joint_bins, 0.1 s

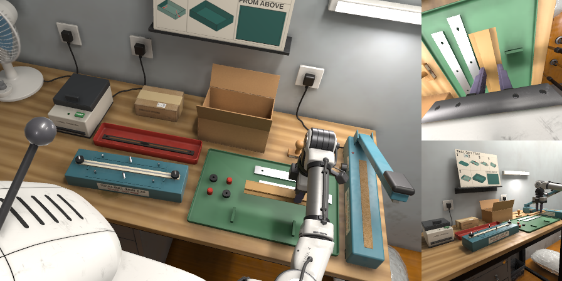R joints 79 96 -80 83 94 -101 -89, 695 -355 90, 0 0 -100, -100 -5 0, 25. Torso joints 501. Base. Camera 58 -219 945, 66 14 -74, 26 -97 5

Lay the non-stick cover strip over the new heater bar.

128 132 128 139 134 129 139 45 128 128 128 128
